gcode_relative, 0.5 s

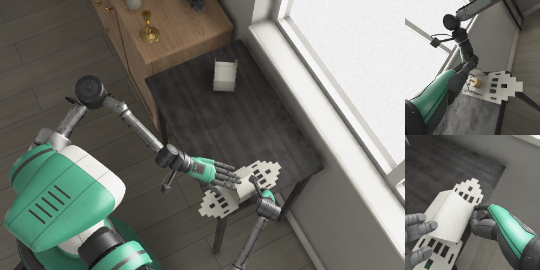R 580 -258 833, -33 42 -84, 91 -8 -40, 0, tips 33 78 94, 29 112 121, 5 40 64, -10 38 59, -22 37 55. L 510 -123 889, 28 -10 -95, -50 83 -24, 29, tips 55 -104 74, 27 -143 97, 0 -152 103, -12 -145 96, -39 -120 88. Base. Camera 116 -503 2450, 28 31 -91, 76 -65 2

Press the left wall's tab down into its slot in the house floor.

T1 M100 (index) -0.9 -1.0 0.8
T2 G91 G1 X-12.2 Y-6.6 Z11.2 A-8.2 B14.4 C2.6 S29.2
T2 M100 (middle) 3.5 -1.1 -1.1
T2 M100 (ring) -4.8 1.4 2.9
